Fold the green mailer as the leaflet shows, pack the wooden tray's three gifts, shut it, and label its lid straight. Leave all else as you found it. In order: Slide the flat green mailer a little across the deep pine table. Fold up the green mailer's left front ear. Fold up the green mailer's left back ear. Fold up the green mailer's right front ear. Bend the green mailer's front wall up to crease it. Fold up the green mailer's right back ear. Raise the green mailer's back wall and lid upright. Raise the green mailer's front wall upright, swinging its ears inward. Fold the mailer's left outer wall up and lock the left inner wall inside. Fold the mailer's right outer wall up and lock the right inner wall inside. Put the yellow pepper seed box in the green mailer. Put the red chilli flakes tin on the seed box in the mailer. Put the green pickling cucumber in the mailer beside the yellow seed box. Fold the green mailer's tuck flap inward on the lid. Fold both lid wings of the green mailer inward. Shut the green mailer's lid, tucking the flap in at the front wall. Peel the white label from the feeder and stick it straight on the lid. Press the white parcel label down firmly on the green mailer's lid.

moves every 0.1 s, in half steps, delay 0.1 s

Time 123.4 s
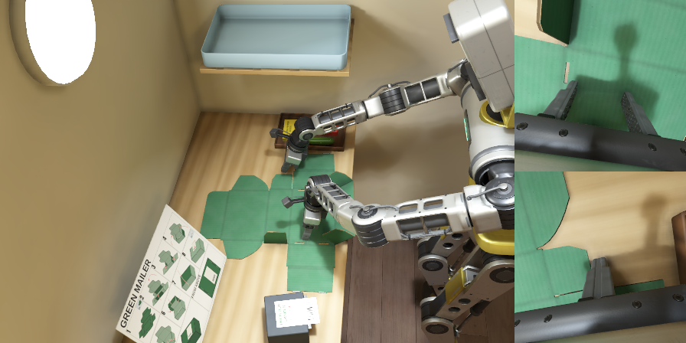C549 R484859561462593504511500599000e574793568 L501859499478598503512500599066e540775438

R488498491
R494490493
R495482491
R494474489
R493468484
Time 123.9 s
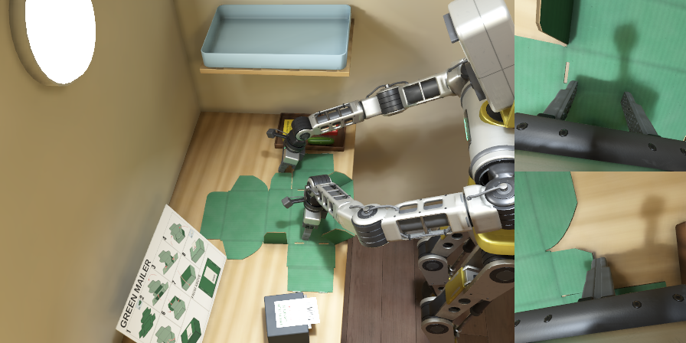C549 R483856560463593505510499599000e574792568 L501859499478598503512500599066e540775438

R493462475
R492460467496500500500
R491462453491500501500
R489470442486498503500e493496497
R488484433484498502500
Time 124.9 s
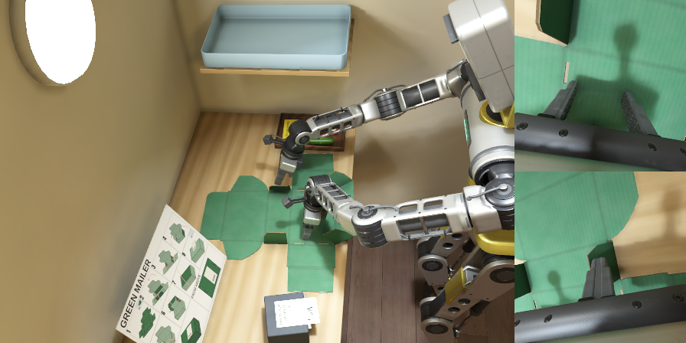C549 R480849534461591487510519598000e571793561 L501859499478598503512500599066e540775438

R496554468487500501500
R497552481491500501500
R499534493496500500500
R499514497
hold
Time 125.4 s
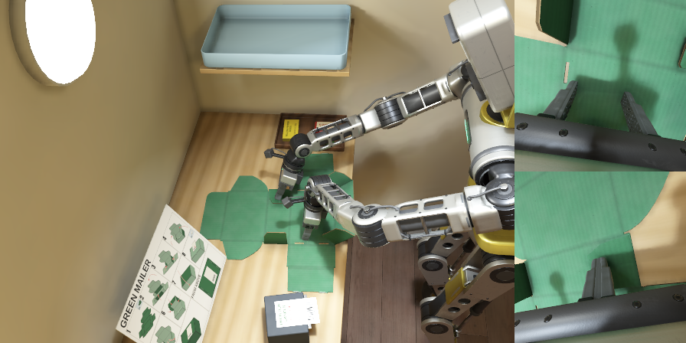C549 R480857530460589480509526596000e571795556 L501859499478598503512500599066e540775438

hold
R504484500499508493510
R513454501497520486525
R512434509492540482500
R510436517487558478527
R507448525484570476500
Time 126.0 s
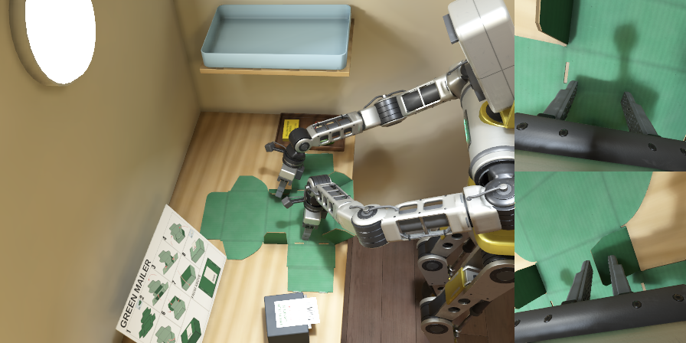C549 R482847531465593485532527591040e570794559 L501859499478598503512500599066e540775438

R504462527481578477524e488484502
R502482529480582479500
R502498529481582482520
R503512525483582484500
R503524525484582485514
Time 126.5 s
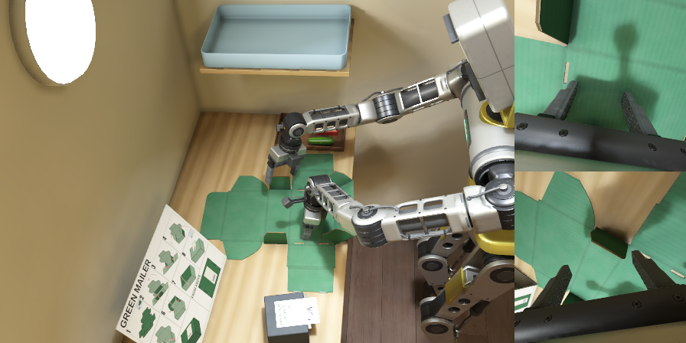C549 R484840538474596491588527539096e568792557 L501859499478598503512500599066e540775438

R503540520487572489500
R504554517490556492500
R505560509493534495500
R505556504
R503536499
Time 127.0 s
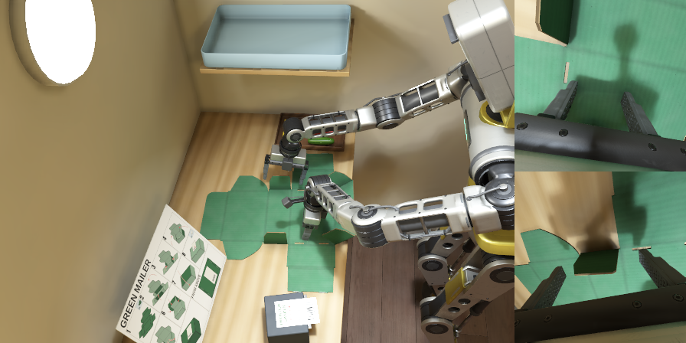C549 R485852542479597493597521488110e569794553 L501859499478598503512500599066e540775438

R500514500
hold
hold
hold
R507506499
R514506497500498500500
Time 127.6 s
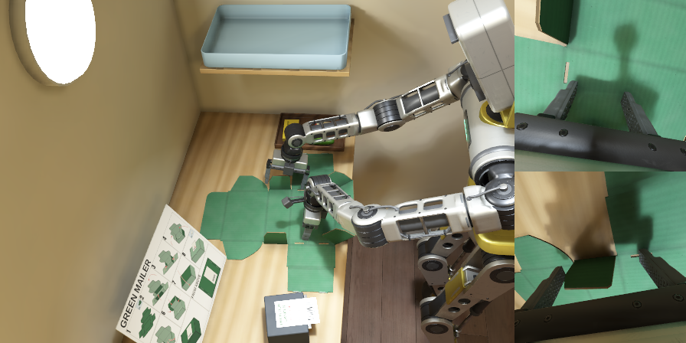C549 R486855542478597494597521489110e569795553 L501859499478598503512500599066e540775438

R514504497
R512502498500498496500
R513496499499500491500
R518490498500500489500
R524484499498498488500
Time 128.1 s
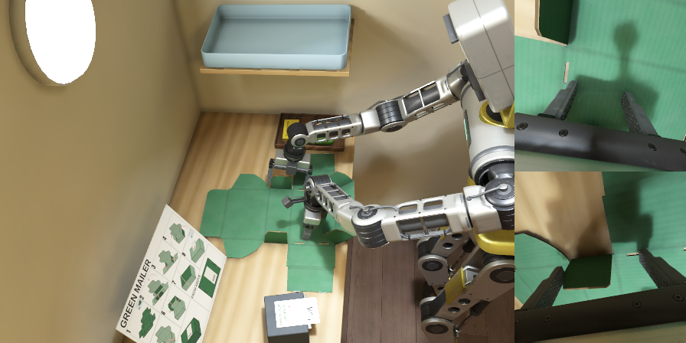C549 R489853541480598493597520489110e571796555 L501859499479598503513500599066e540775438

R529482498497498486500
R533480498498498482500
R536478495498498478500
R536480495497498475500e491486507
R534484496498498473492
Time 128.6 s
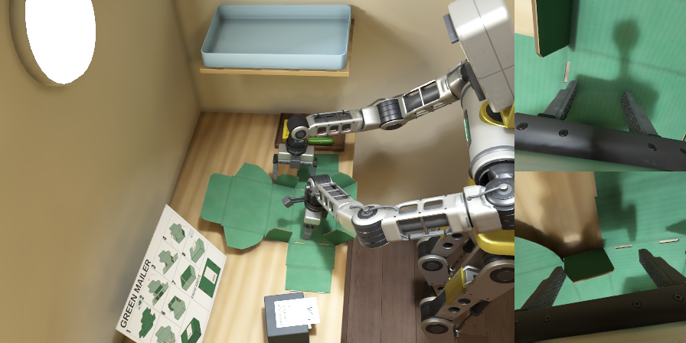C549 R496846541492599492599507490110e570795557 L502859499479598503514500599066e540775438

R531488497498496473500
R531496497497496471485
R531502497498498473500 L500526496
R531510497498498478490
R531518497498500482500
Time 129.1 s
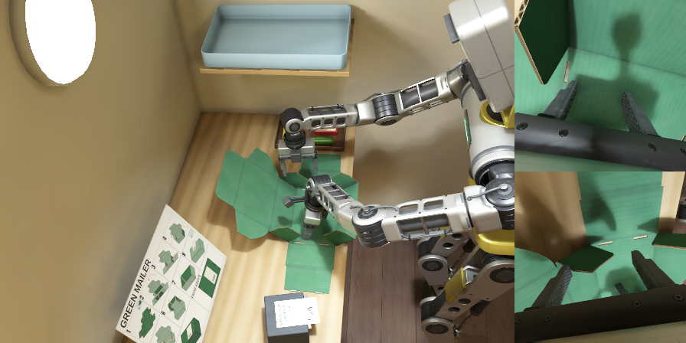C549 R501839541509599491599491493081e567791556 L502859499479598503514500599066e540775438

R533524498
hold
R519528501
hold
hold
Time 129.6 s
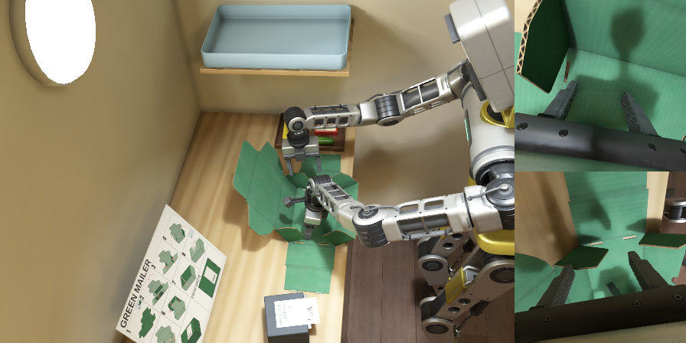C549 R504839540510599490599489493080e569793557 L502859499479598503514500599066e540775438

hold
L507498494501498498489
L514468493503500497468e486472471
L517428494506502496500e479448455
R516528502 L528404490505504493460
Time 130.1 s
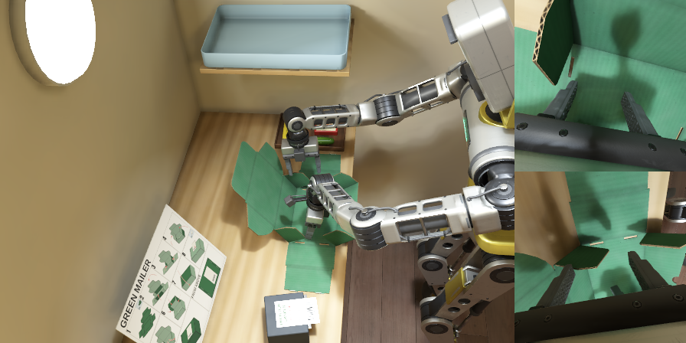C549 R504839540510599490599489493081e569793557 L505851498481598505515498599066e538769433

L539406477504502491460
L552420462502500490460
L568450454502500490478
L582478451501502492482
L589502449500502494500e510494442
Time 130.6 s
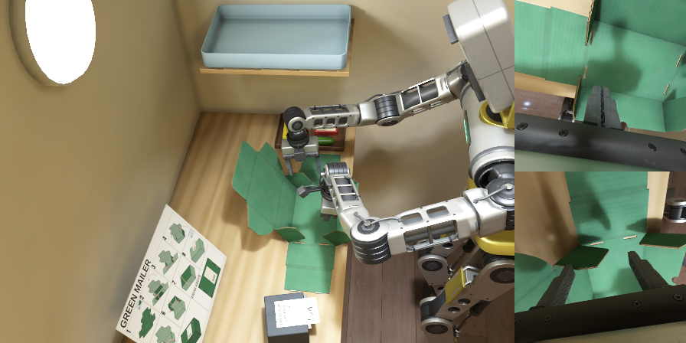C549 R504839540510599490599489493080e569793557 L521834488488599508516494598000e537760415

L586518450500500494500e513500447
L564528463
L537534476
L510534491
L491530501
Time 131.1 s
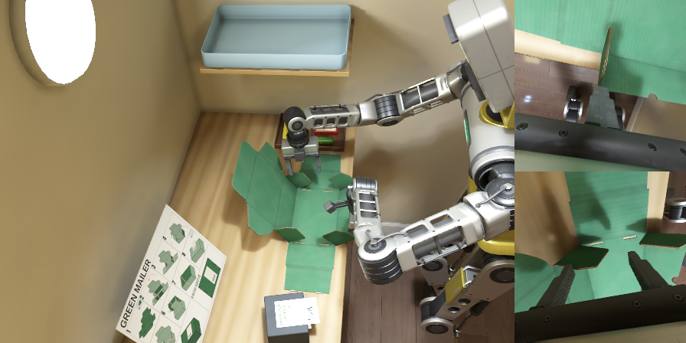C549 R504839540510599490599489493080e569793557 L536841479490599509516493598000e540763406

L483518504
L479506504501500498500
L463498507500500496500
R516528502 L450498508499500493500
R530524499499508491500 L442504509497500490500
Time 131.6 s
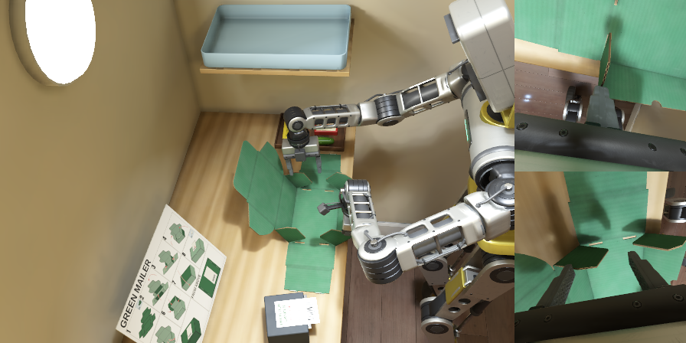C549 R504839540510599490599489493080e569793557 L529840481493599509516493598000e539763408

R548524498500516496500 L445512508496500488500
R555530496501512496500 L455520506498500488500
R551534497501506496500 L469522503497502490500
R535530499501502496500 L485520500
R517526500 L492518499499500497500
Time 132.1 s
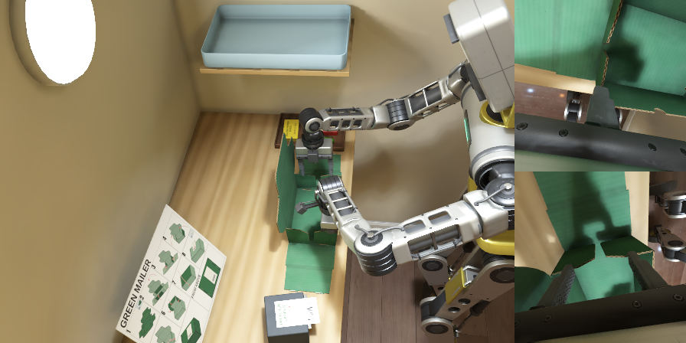C549 R515841539505599490599493485080e580802561 L519841483501600507516493598000e538764413

R506530502502502501500 L496516499
R504538501503502508500
R504538501502502505500
hold
hold
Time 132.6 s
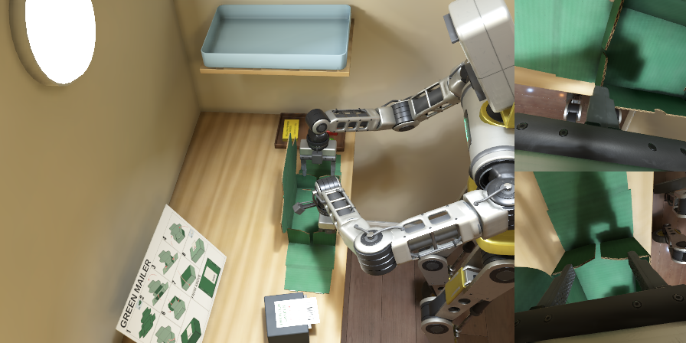C549 R515841539499600491599500485079e582804562 L518841483500600508516492598000e538764413

L492494499e497488503
L483476495
L471472480497500503500
L464484455495500507500
L451500424495500507500
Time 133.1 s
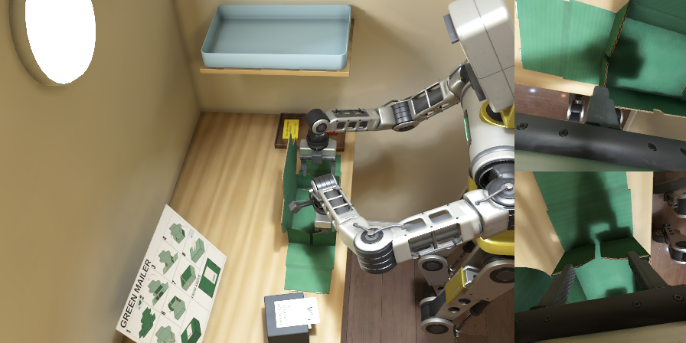C549 R515841539499600491599499485079e582804562 L513836477498600506516495599000e538760410

L437512404493500506500
L433524393493498506500e515494452
L436532395493500506500
L448544399491500505500
L464558406490500503500
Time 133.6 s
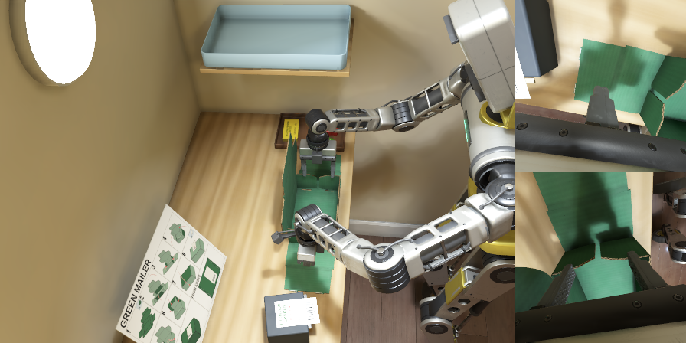C549 R515841539499600491599499485079e582804562 L498843450493600500516502599000e542760398

L479566434493500501500
L490568466
L495556491
L497540501
L499526504
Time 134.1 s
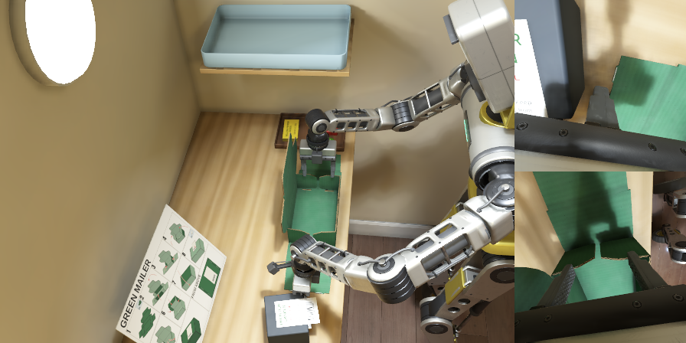C549 R515841539499600491599499485079e582804562 L495858440492600497516505599000e544768398

L499516504
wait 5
L497504501
hold
hold
L497504512
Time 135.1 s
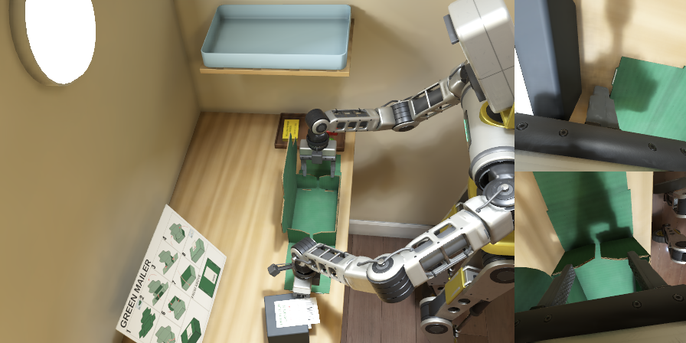C549 R515841539499600491599499485079e582804562 L495860441492600497516505599000e544769399

L499504519e495496513
L501502520
L500498511
L501494509
L500490511
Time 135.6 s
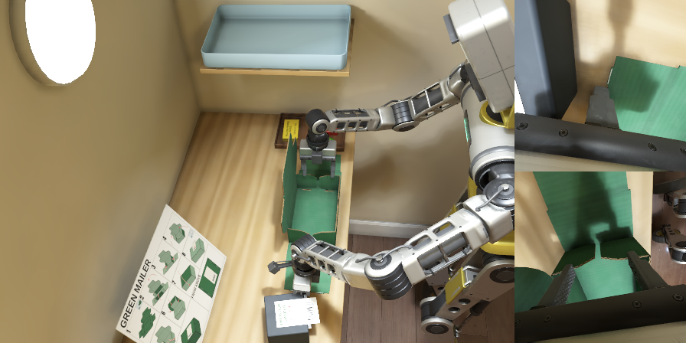C549 R515841539499600491599499485079e582804562 L495859442492600496516506599000e543768401

L499484513507500499500
L500476515514500497500
L503468520527502496500
L502464527540502497500
L505464536546500497500
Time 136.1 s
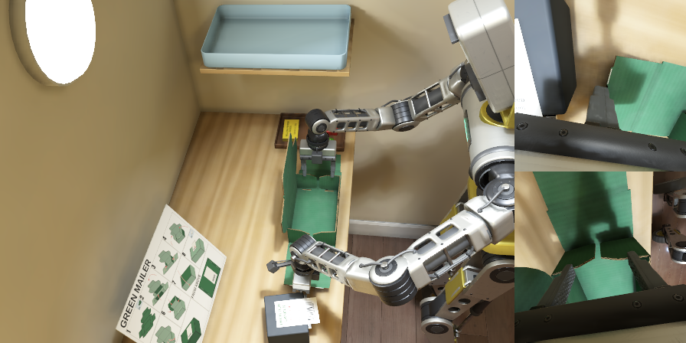C549 R515841539499600491599499485079e582804562 L496852444494599513516488598000e546766393

L506468543546500497500
L507478552540500497500
L509492559530500499500
L508506561516498502500e496508511
L509514559508496507525
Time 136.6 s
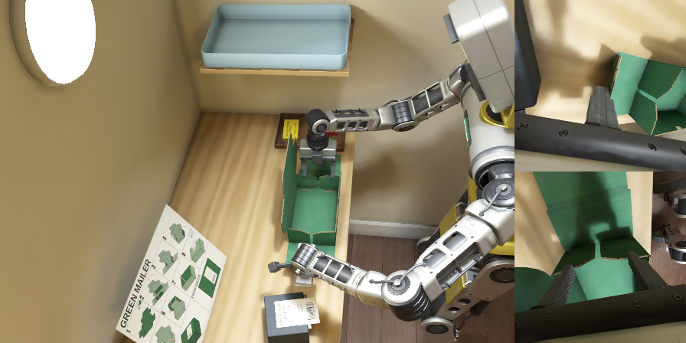C549 R515841539499600491599499485079e582804562 L498847457493591542515460590000e550769389

L506502545507494509500
L506486539513496510538
L503480529516494509500
L505478536522494509518
L505484547526494506500
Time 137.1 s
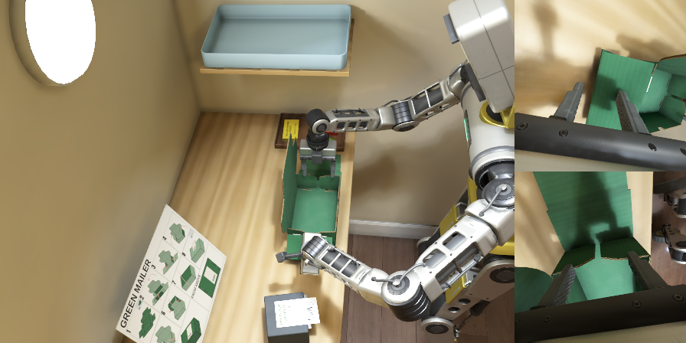C549 R515841539499600491599499485079e582804562 L499844466483584552514450586068e551769387

L507492557523496503500
L508498566514496503500
L510500571503498503496
L510508566490500503500
L507514557480500503493e467494556
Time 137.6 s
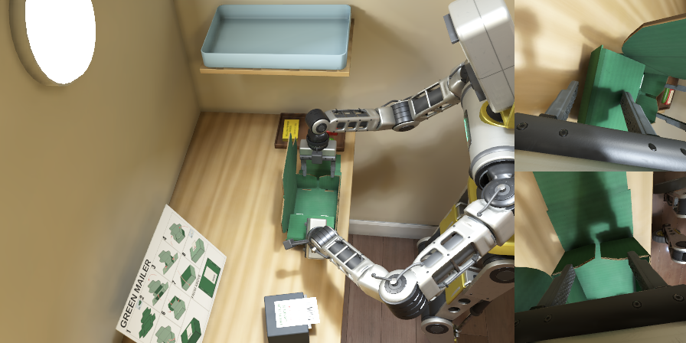C549 R515841539499600491599499485079e582804562 L502842483478578558513443581064e548773394

L505522543472500506500e467492560
L502528529466498510489
L500534511460498510500
L499538502457498511490
L498538495460498510485
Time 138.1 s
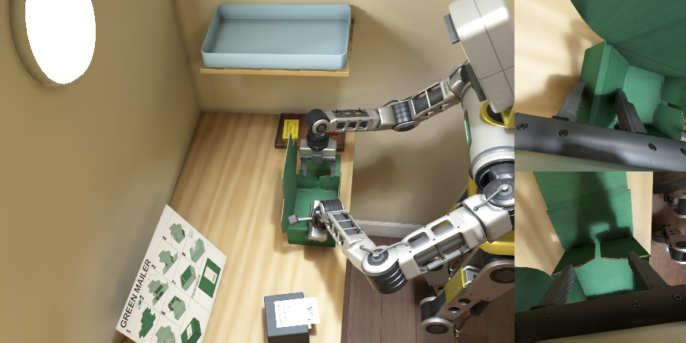C549 R515841539499600491599499485079e582804562 L503848488469591529515475596037e541771409

L498534495464500509490
L499528493474500507490
L497518490485500505490
L497516490490500503490
L498516488489502500490
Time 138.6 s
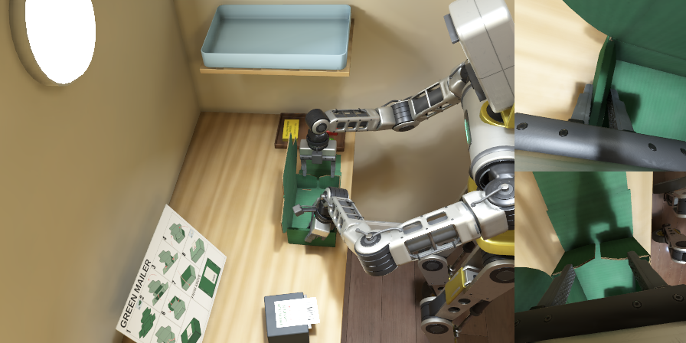C549 R515841539499600491599499485079e582804562 L502851487462592510516496599022e540772418

L498516488492500499490
hold
hold
L499518493500500496500
L499518497509500495500e503502488
